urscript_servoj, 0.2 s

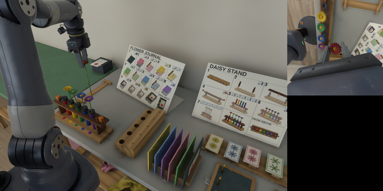R joints -30 22 78 -1 80 96, 440 214 342, 0 -1 -100, 92 40 0, 37. Torso joints 548. Base. Camera -59 -439 727, 67 44 -60, 54 -84 -2
servoj([-0.5151, 0.3844, 1.3567, -0.0090, 1.3994, 1.6795])
rq_move(169)
set_torso([0.548])
set_base([0.000, 0.000, 0.0000])

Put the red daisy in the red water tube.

servoj([-0.6293, 0.4295, 1.2701, -0.0065, 1.4349, 1.8105])
rq_move(170)
